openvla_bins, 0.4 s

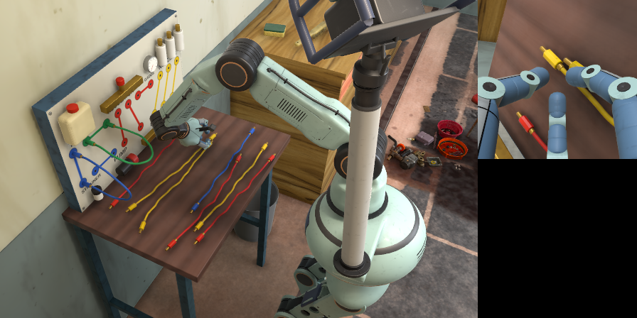R -119 -78 1603, 39 9 91, -40 91 8, 20, tips 0 -17 147, 16 9 147, -16 9 147. Base. Camera 1948, 1 -72 -70

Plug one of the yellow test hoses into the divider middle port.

141 118 150 128 125 127 36 128 128 128 128 128 128 128 128 128 128 128 128
